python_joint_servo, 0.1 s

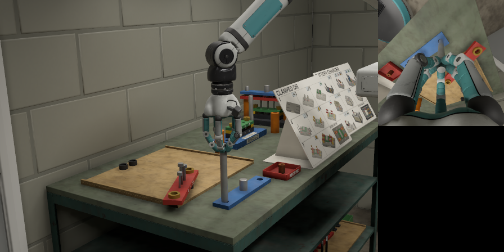R joints -54 50 82 0 48 54, 433 507 175, 0 0 -100, 100 0 0, 14, tips 0 -14 146, 14 -5 146, 9 12 147, -9 12 147, -14 -4 147. Torso joints 863. Base. Camera -247 1588 544, 58 -78 -23, -81 -58 -4
arm.servo_j([-0.935, 0.872, 1.424, 0.003, 0.838, 0.937])
arm.gripper.move(0.014)
arm.move_thumb(0.000, -0.014, 0.146)
arm.move_index(0.014, -0.005, 0.146)
arm.move_middle(0.009, 0.012, 0.147)
arm.move_ring(-0.009, 0.012, 0.147)
arm.move_little(-0.014, -0.004, 0.147)
torso.move(0.863)
base.move(0.000, 0.000, 0.000)

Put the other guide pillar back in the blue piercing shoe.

arm.servo_j([-0.934, 0.808, 1.433, 0.003, 0.893, 0.936])
arm.gripper.move(0.000)
arm.move_thumb(0.000, 0.006, 0.134)
arm.move_index(-0.012, 0.004, 0.126)
arm.move_middle(-0.009, -0.012, 0.125)
arm.move_ring(0.009, -0.012, 0.125)
arm.move_little(0.015, 0.005, 0.125)
